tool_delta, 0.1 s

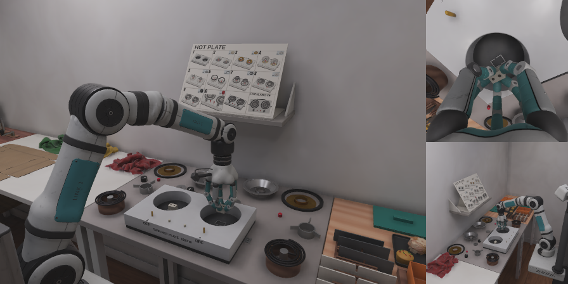R 27 522 840, -1 99 -10, 45 9 89, 15, tips 0 -16 146, 20 -6 146, 8 13 145, -9 13 146, -20 -6 146. Base. Camera 609, 0 33 94, 100 1 0

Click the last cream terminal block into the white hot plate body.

R500500502500500500485t500522486i467508477m492474482r508473481l532509478 B500500500
